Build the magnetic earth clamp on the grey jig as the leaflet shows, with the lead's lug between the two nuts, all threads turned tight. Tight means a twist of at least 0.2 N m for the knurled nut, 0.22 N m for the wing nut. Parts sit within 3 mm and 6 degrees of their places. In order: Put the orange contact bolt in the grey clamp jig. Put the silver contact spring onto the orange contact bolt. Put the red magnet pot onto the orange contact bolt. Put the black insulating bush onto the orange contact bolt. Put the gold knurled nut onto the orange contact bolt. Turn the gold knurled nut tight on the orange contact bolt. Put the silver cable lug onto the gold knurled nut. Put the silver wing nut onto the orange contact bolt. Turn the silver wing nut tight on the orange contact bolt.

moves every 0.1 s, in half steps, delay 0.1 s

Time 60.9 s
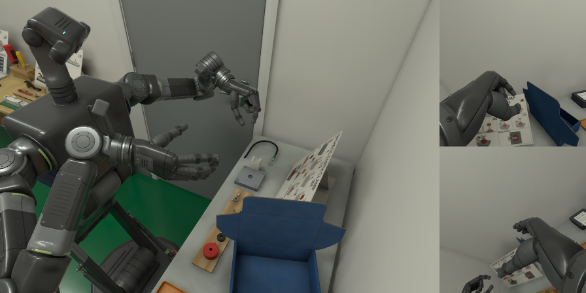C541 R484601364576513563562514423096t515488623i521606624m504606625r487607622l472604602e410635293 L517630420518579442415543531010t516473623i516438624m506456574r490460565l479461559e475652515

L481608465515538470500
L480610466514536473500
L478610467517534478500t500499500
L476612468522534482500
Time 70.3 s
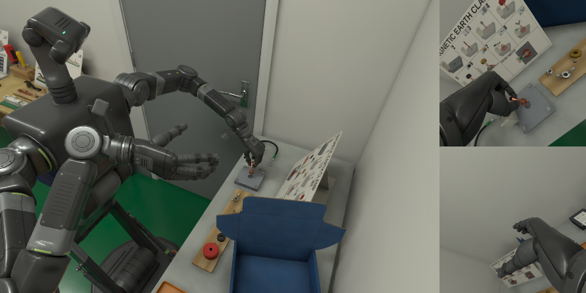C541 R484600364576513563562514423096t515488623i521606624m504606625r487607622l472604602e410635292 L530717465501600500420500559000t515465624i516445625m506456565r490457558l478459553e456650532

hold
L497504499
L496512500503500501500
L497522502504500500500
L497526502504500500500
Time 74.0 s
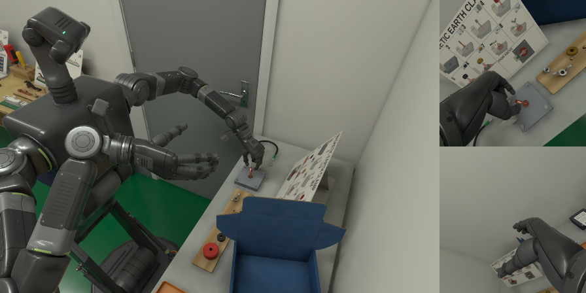C541 R484600364576513563562514423096t515488623i521606624m504606625r487607622l472604602e410635292 L529718465499600503421497561014t515474624i515433626m507456573r490459565l479461559e456651531

L478478411497544511500
L481496404496546500500
L483510408497542490500
L485520419495536487500
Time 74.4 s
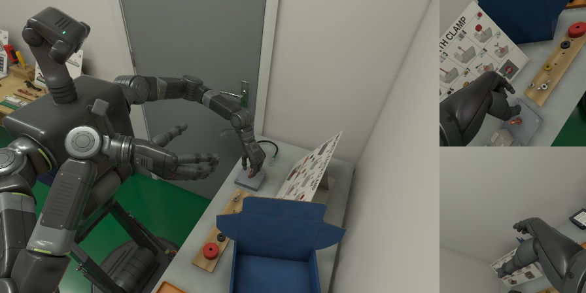C541 R484601364576513563562514423096t515488623i521606624m504606625r487607622l472604602e410635292 L525712448491600502441493580017t515476624i515431626m507456574r490460566l479461559e463659523

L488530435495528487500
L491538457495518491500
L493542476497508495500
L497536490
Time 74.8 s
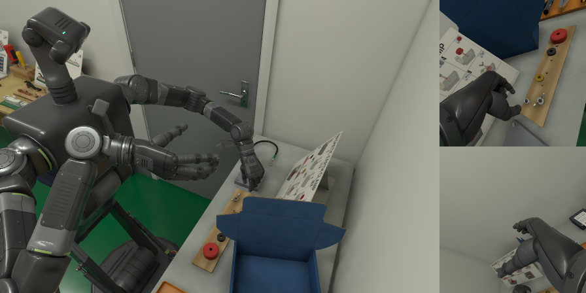C541 R484601364576513563562514423096t515488623i521606624m504606625r487607622l472604602e410635293 L523718435499600501458499591017t515476624i515431626m507456574r490460566l479461559e465667515

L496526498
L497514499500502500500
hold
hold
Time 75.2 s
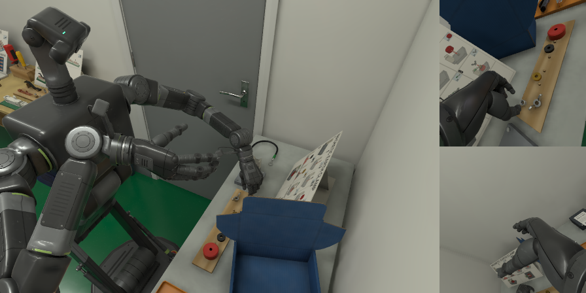C541 R484600364576513563562514423096t515488623i521606624m504606625r487607622l472604602e410635293 L523724433500600500459500591017t515476624i515431626m507456574r490460566l479461559e464670514

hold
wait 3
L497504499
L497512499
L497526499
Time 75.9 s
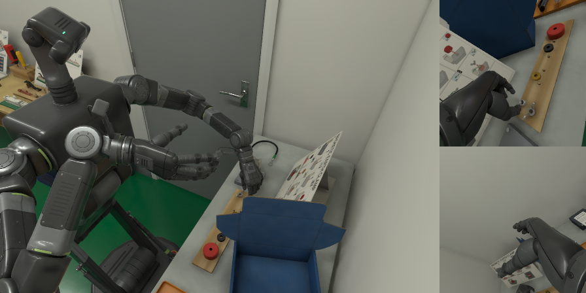C541 R484601364576513563562514423096t515488623i521606624m504606625r487607622l472604602e410635293 L523725433500600500460500592017t515476624i515431626m507456574r490460566l479461559e464670514

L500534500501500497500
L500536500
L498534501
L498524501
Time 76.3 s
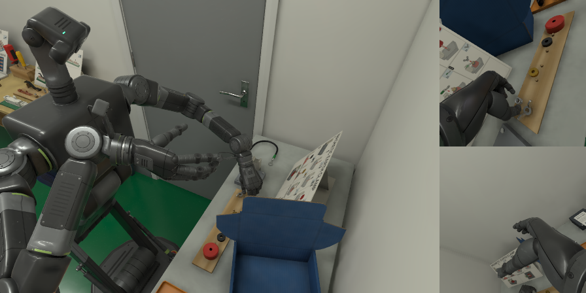C541 R484601364576513563562514423096t515488623i521606624m504606625r487607622l472604602e410635293 L523731434500600500460500592017t515476624i515431626m507456574r490460566l479461559e463672512

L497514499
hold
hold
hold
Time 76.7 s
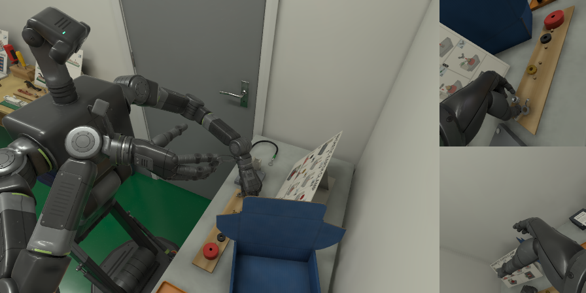C541 R484601364576513563562514423096t515488623i521606624m504606625r487607622l472604602e410635293 L523734434501600500460500592017t515476624i515431626m507456574r490460566l479461559e462674512

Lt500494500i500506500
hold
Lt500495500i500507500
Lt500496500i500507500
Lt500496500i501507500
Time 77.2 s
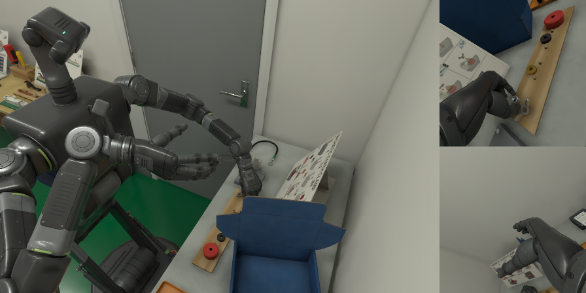C541 R484601364576513563562514423096t515488623i521606624m504606625r487607622l472604602e410635293 L523734434501600500460500592009t515470624i515437626m507456574r490460566l479461559e462674512

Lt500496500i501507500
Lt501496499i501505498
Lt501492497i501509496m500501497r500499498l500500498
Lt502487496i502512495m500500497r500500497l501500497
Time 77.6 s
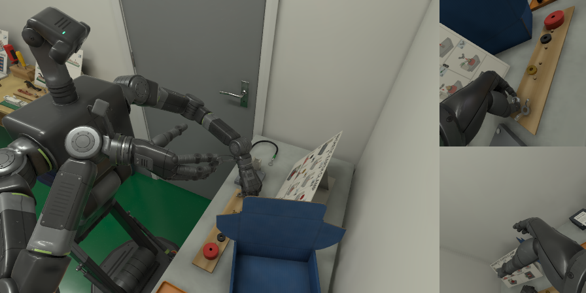C541 R484600364576513563562514423096t515488623i521606624m504606625r487607622l472604602e410635293 L523734434501600500460500592006t515469625i516441627m507456574r490460566l479461559e462674512

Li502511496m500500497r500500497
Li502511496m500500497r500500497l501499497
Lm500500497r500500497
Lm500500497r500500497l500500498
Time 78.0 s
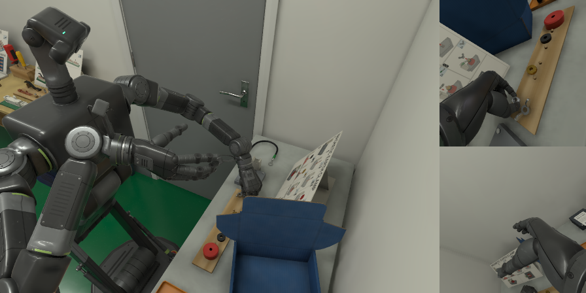C541 R484601364576513563562514423096t515488623i521606624m504606625r487607622l472604602e410635293 L523734434501600500460500592004t515468624i516442625m507456571r490460562l479461556e462674512

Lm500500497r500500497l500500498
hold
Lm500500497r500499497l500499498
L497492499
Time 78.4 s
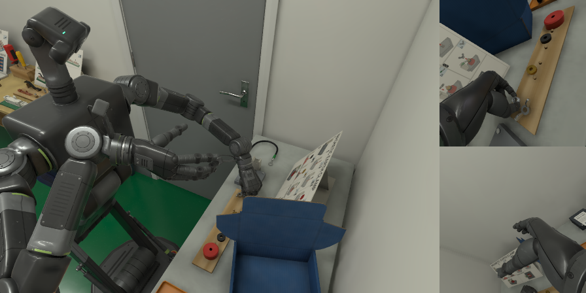C541 R484601364576513563562514423096t515488623i521606624m504606625r487607622l472604602e410635293 L523734434501600500460500592004t515468624i516442625m507456567r490460559l479460553e462674512

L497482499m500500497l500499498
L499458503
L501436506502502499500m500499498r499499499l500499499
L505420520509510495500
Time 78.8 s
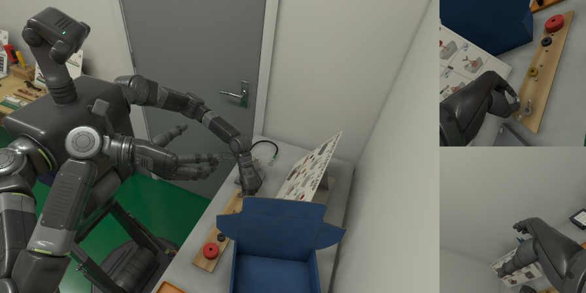C541 R484601364576513563562514423096t515488623i521606624m504606625r487607622l472604602e410635293 L523729434501600500460500592005t515468624i516442625m507456564r490459557l478459551e463673513

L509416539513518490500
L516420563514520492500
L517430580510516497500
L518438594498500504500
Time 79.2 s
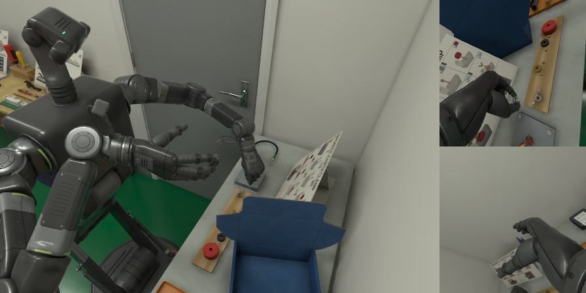C541 R484601364576513563562514423096t515488623i521606624m504606625r487607622l472604602e410635293 L526714443506600508470494595005t515468624i516442625m507455563r490458556l478458551e465663518

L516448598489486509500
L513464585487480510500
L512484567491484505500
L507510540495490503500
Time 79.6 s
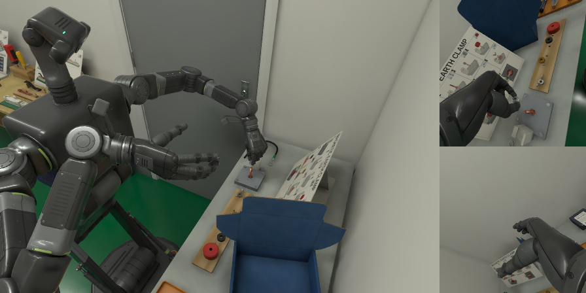C541 R484600364576513563562514423096t515488623i521606624m504606625r487607622l472604602e410635293 L528705461501600502463499593005t515468624i516442625m507455563r490458556l478458551e461649529

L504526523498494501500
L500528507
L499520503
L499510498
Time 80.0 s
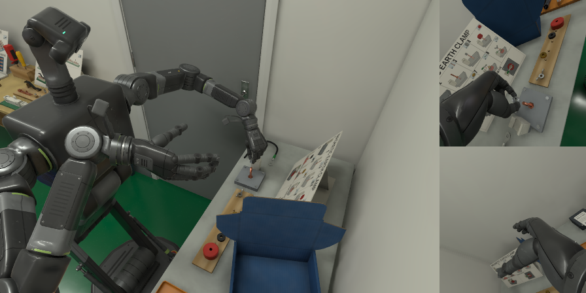C541 R484601364576513563562514423096t515488623i521606624m504606625r487607622l472604602e409635292 L530710465501600500460500591005t515468624i516442625m507455563r490458556l478458551e459647530

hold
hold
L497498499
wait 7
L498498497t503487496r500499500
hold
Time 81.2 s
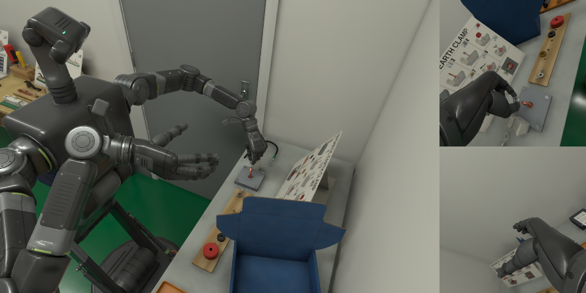C541 R484600364576513563562514423096t515488623i521606624m504606625r487607622l472604602e410635292 L530711465501600501460500591005t515468624i516442625m507455563r490458556l478458551e459648530

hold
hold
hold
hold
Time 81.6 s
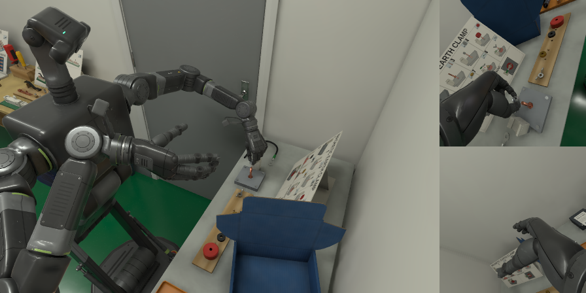C541 R484600364576513563562514423096t515488623i521606624m504606625r487607622l472604602e410635292 L530711465501600501460500591005t516468624i516441625m507455563r490457556l478458551e459649530

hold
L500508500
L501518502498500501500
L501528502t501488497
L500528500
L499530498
